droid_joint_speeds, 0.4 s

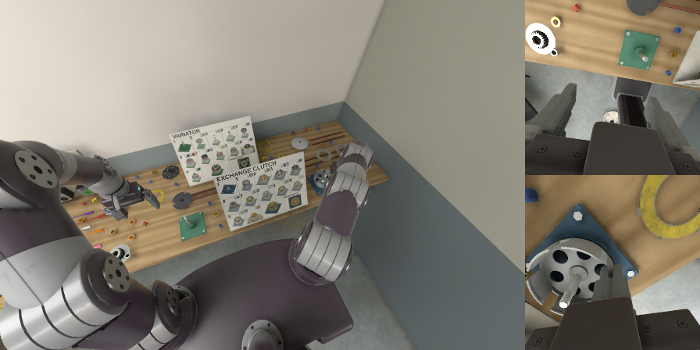R joints 50 82 9 45 2 44 -22, 408 -591 901, 2 1 -100, -49 -87 -2, 4. L joints 14 14 23 105 0 39 -14, 407 276 1159, 0 0 -100, 0 -100 0, 94. Torso joints 889. Base. Camera 11 -27 1753, 54 -19 -82, -34 -94 0

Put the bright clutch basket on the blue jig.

[-0.01, 0.03, -0.01, -0.02, -0.01, 0.02, 0.01, 0.84, 0.00, 0.00, 0.00, 0.00, 0.00, 0.00, 0.00, 0.00, 0.000, 0.000, 0.000, 0.000]
